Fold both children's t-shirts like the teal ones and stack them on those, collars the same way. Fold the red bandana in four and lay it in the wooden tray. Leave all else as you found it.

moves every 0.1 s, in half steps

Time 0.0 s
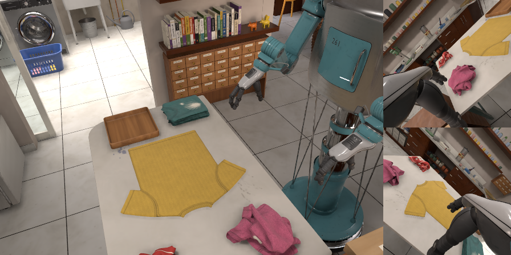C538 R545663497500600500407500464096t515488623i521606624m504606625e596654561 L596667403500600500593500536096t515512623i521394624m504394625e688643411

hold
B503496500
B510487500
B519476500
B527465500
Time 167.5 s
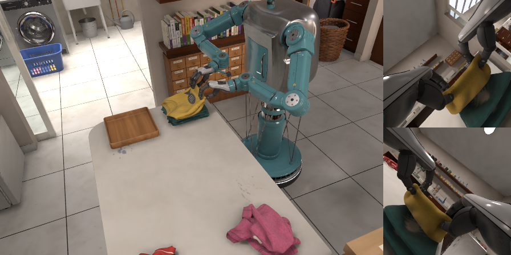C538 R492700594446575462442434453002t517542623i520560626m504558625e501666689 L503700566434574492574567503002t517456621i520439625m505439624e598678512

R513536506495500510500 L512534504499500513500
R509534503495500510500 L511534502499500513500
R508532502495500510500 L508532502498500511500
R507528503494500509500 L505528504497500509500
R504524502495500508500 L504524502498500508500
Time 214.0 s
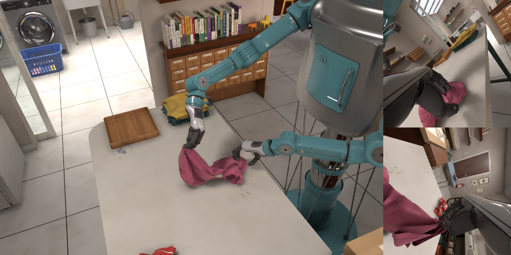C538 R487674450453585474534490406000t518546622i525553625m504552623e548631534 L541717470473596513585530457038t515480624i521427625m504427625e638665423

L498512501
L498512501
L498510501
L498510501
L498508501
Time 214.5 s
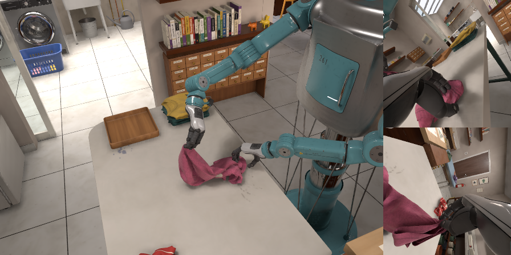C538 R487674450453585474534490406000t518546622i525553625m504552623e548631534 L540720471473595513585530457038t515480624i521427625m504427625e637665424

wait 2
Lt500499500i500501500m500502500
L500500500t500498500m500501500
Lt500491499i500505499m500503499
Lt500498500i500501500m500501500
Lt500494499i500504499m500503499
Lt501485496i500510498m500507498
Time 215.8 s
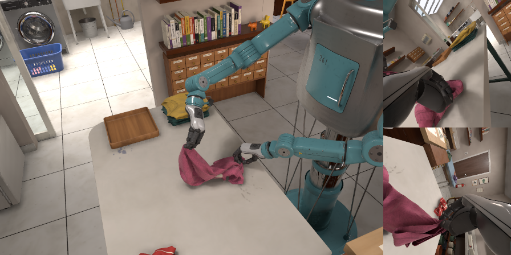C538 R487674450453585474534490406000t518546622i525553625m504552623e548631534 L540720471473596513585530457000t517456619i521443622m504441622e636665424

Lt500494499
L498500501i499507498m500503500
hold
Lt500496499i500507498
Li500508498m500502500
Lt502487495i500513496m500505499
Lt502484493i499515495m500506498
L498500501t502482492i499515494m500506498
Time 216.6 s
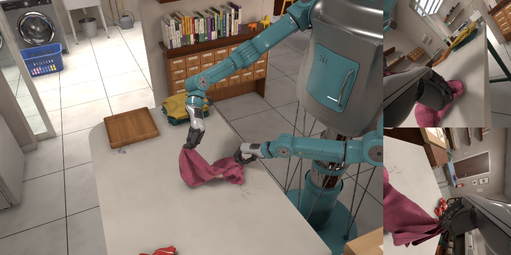C538 R487674450453585474534490406000t518546622i525553625m504552623e548631534 L539720471473596513585530457000t516456621i520444624m504447623e636665424

Lt502481491i499516493m500505498
Li500517493m500505498
hold
Lt502481491m501505498
Lt502480491m501505498
Li496515493
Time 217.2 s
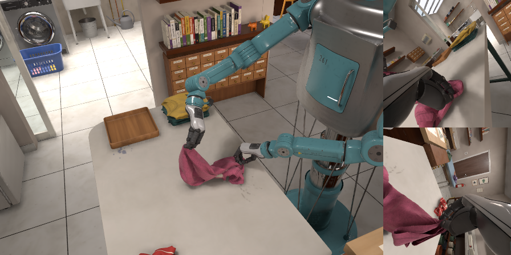C538 R487674450453585474534490406000t518546622i525553625m504552623e548631534 L539720471473596513585530457000t516455621i524446624m505448623e636665424

Lt502480490m500506497
Lt503480490i497516493
Li499517492m500507497
Lt504480490
hold
Lt503479490
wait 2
Li496517492
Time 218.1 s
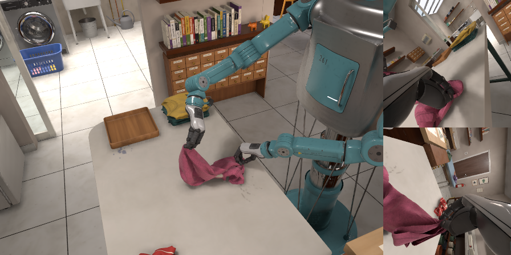C538 R487674450453585474534490406000t518546622i525553625m504552623e548631534 L539720471473596513585530457000t515455622i523446624m504449623e636665424

L500498500m501507497
L501490497
L504482495500502500500i498518492
L505472492501504497500t504479489
L508464490499506496500
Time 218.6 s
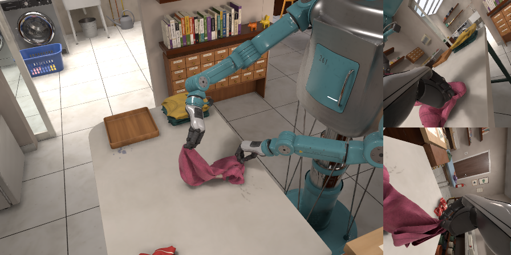C538 R487674450453585474534490406000t518546622i525553625m504552623e548631534 L540715470475596514585529456000t514450620i522450623m504451623e636665422

L507456486498510497500t504483491
L510452482498512497500
L511454481498512497500
L507474488
L502492496
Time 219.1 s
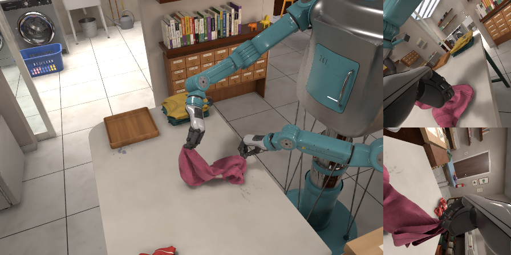C538 R487674450453585474534490406000t518546622i525553625m504552623e548631534 L543706466478597514582526449000t514450620i523449624m504451623e636662413

hold
Lt504485493i497513494
Lt503489494i498510496m500502499
L498500504499496498500t501504499i499500499m499493501
L497500507498490497500t499523503i500484502m499482503
L495502510496486493500t499532504i499476503m499477504
L494504513495482492500t499528503i500479502m500484501
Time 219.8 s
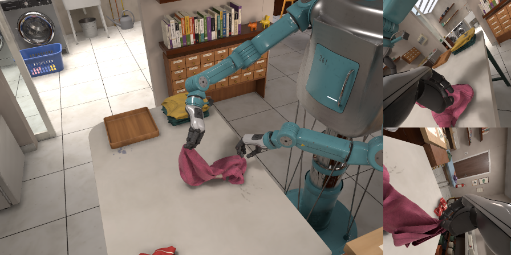C538 R487674450453585474534490406000t518546622i525554625m504552623e548631534 L542706468480597511585523453017t514467623i524436626m503435626e636663417

L493506514496480491500t500515501i499488500m500489500
L493510514496480491500i499496499
L492512513495482492500i499498500
L493514512496484493500m501499500
L495514510497486492500i499500500
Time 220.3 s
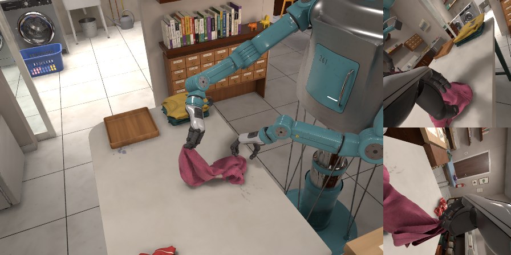C538 R487674450453585474534490406000t518546622i525554625m504552623e548631534 L540709471486599505593514467043t514483624i522424626m503424626e634665428

L495516508498488494500t501499501
L495518508498490497500
L496524505498492497500
L496526505499492496500
L497528502499494496500
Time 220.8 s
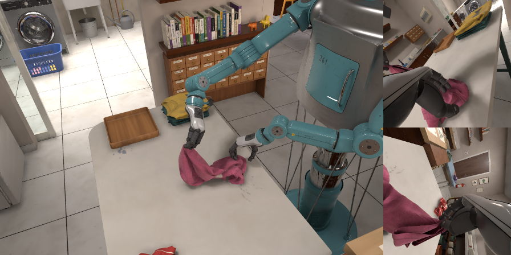C538 R487674450453585474534490406000t518546622i525554625m504552623e548631534 L539714472491600503597509476042t515482624i522424626m504424626e633665435

L497528502499496498500e493498504
L498524501e491498497
L500518500500498500500e493498493
L500512500e493498493
L500508500
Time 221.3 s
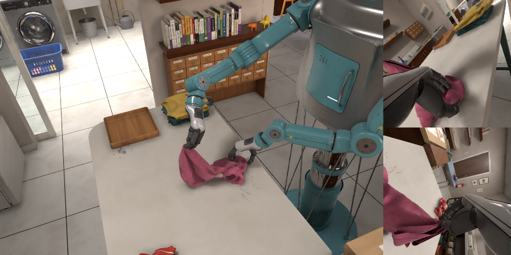C538 R487674450453585474534490406000t518546622i525554625m504552623e548631534 L539720473492600502597508478042t515482625i522424626m504425626e631665434

hold
Li499501499m500500499
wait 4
Lm500500501
hold
hold
L501502497i501500501
hold
L500504500
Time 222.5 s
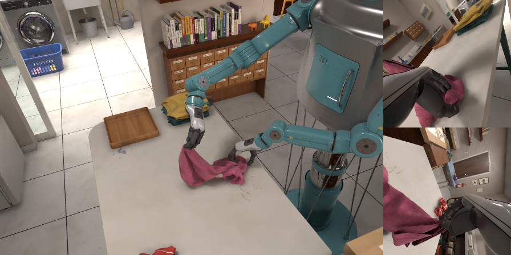C538 R487674450453585474534490406000t518546622i525554625m504552623e548631534 L539720472492600502597508478042t515482625i521425626m504425625e631664434

Lm500501500
hold
L500504500i500500499
Li499500499
hold
L500504500499500498500
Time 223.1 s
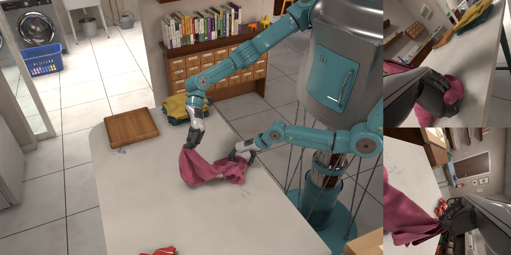C538 R487674450453585474534490406000t518546622i525554625m504552623e548631534 L539721473492600502597509478041t515482625i521425625m504425625e631664434

hold
Lm500499500
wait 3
Li501500501
Lt500498500i501502501m500502500
Lt501496499i500501500m500501500
L500504500t501489499i500505499m500503500
Lt500499500i500502500m500501500
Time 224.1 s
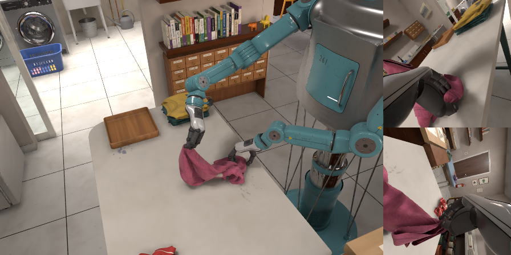C538 R487674450453585474534490406000t518546622i525554625m504552623e548631534 L539721473492600502597508478033t515475624i521428625m504427625e630664434

Lt500493499i500507499m500503500
L500504500t501486497i499512498m500506499
Lt502480494i499515496m500508498
Lt501484495i500512497m500508498
L500502500t500494499i500505499m500505500
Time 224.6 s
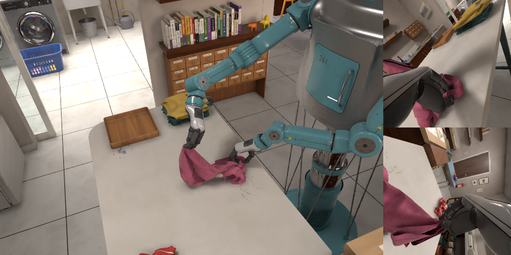C538 R487674450453585474534490406000t518546622i525554625m504552623e548631534 L539722473492600502597508478006t516459620i521441623m504435623e630664434

L500502500t500502502i500500501m500501501
L500504500t500505502i500499501m500500501
Lt500505502
L500504500t499504502i500499501
Lt499504501i500498501m500500501
hold
L500504500t500502501m500500501
Lt500502501i500498501
L500506500t500502501i500497501m500499501
Lt500504500i500495501m500498501
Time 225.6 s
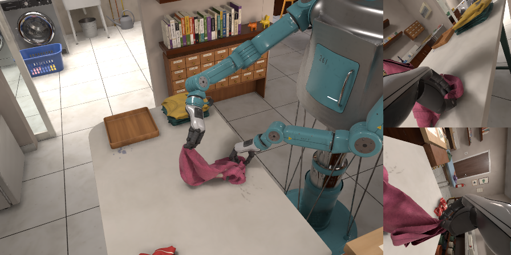C538 R487674450453585474534490406000t518546622i525554625m504552623e548631534 L538722473492600502597508478016t515469624i521439625m504436624e630664435

Lt500505500i500494501m500497501
L502504499i500494501
Lt500503500i500495500m500497501
Lt500500501i500498500
L499506498t500495500i500502500m500500501
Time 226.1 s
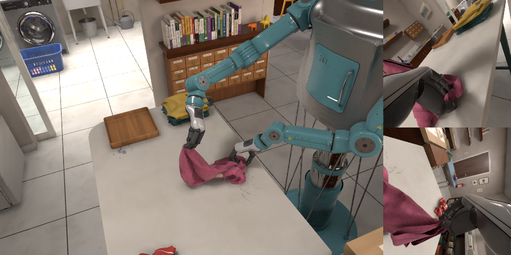C538 R487674450453585474534490406000t518546622i525554625m504552623e548631534 L538722473492600502597508478024t515473625i521434625m504434624e630664435

Lt501489498i500506499m500502500
Lt501483495i500510498m500504499
L500504500t501484495i500510497m500505499
hold
L502504499t501489496i500508497m500504499
L500506500t502485494i499511496m500506498
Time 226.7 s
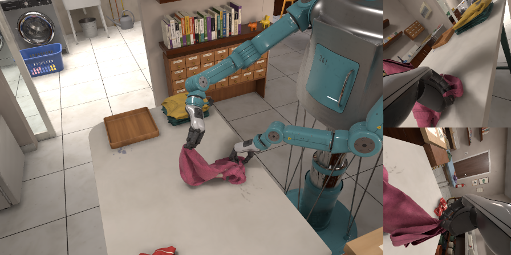C538 R487674450453585474534490406000t518546622i525554625m504552623e548631534 L538722473492600502597508478004t516459621i521442623m504439624e630664435

Lt502486495
Lt502488495i499510497m500505499
Lt502484493i500512496m500506499
Lt503481491i500515494m501507498
L500506500t503480491i499515494
Lt502479491i498515494m501507498
hold
Li499516493
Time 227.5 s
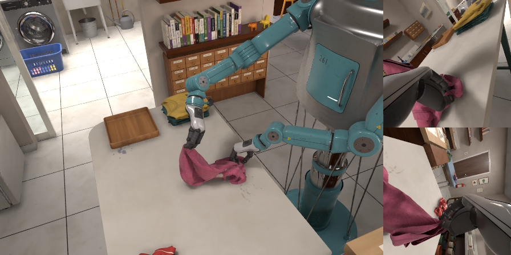C538 R487674450453585474534490406000t518546622i525554625m504552623e548631534 L538722473492600502597508478001t516459622i520443624m505442624e629664435

Lt503478490i500517493m500508497
L502504499
hold
Li497517493
hold
Lt502477489m500508497
L500506500
hold
Li497517492
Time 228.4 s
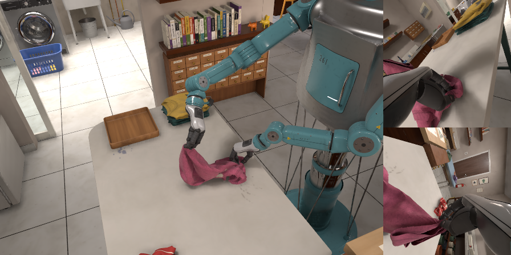C538 R487674450453585474534490406000t518546622i525554625m504552623e548631534 L537722473492600502597508478001t516459622i522444625m504443624e629664435

L500500500500500500500
L502496499500502500500i499518492
L502492496500504500500
L504482495500506500500
L505468492500508500500t502476489m500508497
